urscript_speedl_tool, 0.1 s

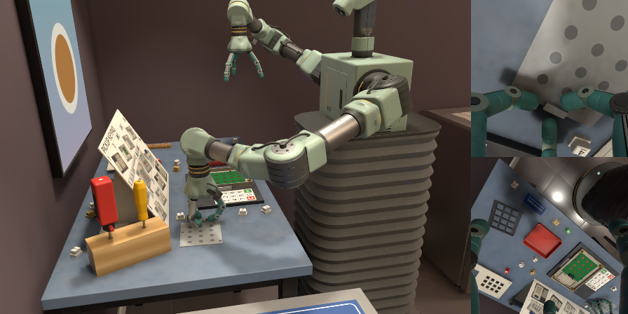R 10 256 1593, 0 100 0, 33 0 -95, 142, tips 0 -82 147, 71 41 147, -71 41 147. L -115 581 1025, 0 100 0, -41 0 -91, 28, tips 0 22 133, 19 -11 133, -19 -11 133. Base. Camera 1446, -1 35 94, 100 4 0

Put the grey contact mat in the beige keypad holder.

speedl(in_tool([0.000, 0.000, 0.000, 0.00, 0.00, 0.00]), a=5) # right
rq_move(0) # right
set_thumb([0.000, 0.000, 0.000]) # right
set_index([0.000, 0.000, 0.000]) # right
set_middle([0.000, 0.000, 0.000]) # right
speedl(in_tool([0.000, 0.000, 0.000, 0.00, 0.00, 0.00]), a=5) # left
rq_move(205) # left
set_thumb([0.000, 0.000, 0.000]) # left
set_index([0.000, 0.000, 0.000]) # left
set_middle([0.000, 0.000, 0.000]) # left
set_base([0.000, 0.000, 0.00])
